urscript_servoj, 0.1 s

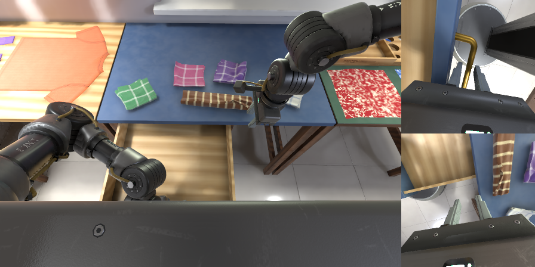R joints 100 28 -116 126 -60 -13 93, 443 -158 897, 14 14 -98, 99 0 14, 35. L joints 54 15 -120 129 -67 -50 107, 160 107 699, -11 -17 -98, -99 1 11, 27. Torso joints 735. Base. Head 0 62. Camera 115 0 1411, 47 0 -88, 0 -100 0
servoj([1.7466, 0.4902, -2.0160, 2.1952, -1.0537, -0.2332, 1.6237]) # right
rq_move(175) # right
servoj([0.9354, 0.2594, -2.0921, 2.2461, -1.1658, -0.8683, 1.8743]) # left
rq_move(192) # left
set_torso([0.735])
set_base([0.000, 0.000, 0.0000])
set_head([-0.0015, 1.0811])

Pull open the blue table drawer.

servoj([0.9440, 0.2502, -2.0936, 2.2533, -1.1756, -0.8617, 1.8875]) # left
rq_move(185) # left
set_head([-0.0042, 1.0815])
